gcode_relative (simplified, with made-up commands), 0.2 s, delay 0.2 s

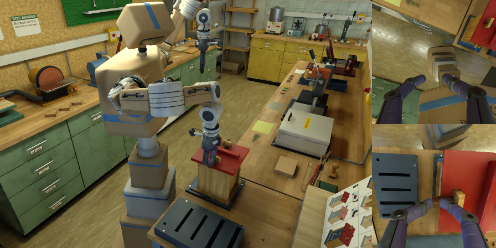R 343 -293 186, 3 6 -100, 39 92 7, 5, tips 0 -8 144, 0 14 145. L 270 129 425, 0 0 -100, 0 -100 0, 30, tips 0 23 146, 0 -23 146. Base. Camera 353 -1064 813, -12 85 -51, 99 14 1

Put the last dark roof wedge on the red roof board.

T1 G91 G1 X0.0 Y0.0 Z0.0 A0.0 B0.0 C0.0 S0.0
T2 G91 G1 X0.0 Y0.0 Z0.0 A0.0 B0.0 C0.0 S30.1
